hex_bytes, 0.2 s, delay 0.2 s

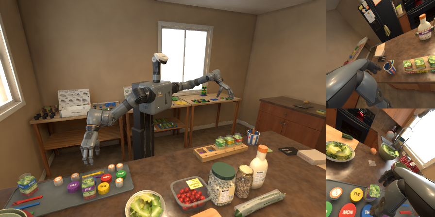R -354 507 695, 2 100 -1, -5 0 -100, 67, tips 17 5 124, 27 89 125, 6 88 125, -13 40 67. L 546 342 1354, 0 100 -1, -81 1 58, 96, tips 17 13 122, 29 -106 123, 6 -107 125, -18 -107 121. Base. Camera 701, 0 32 95, 100 -1 0

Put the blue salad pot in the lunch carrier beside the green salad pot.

5258F384080B7EA9AE4C18008008008008008008008008008008008008008008008008008000008008008008008008008008008008008008008008007FD
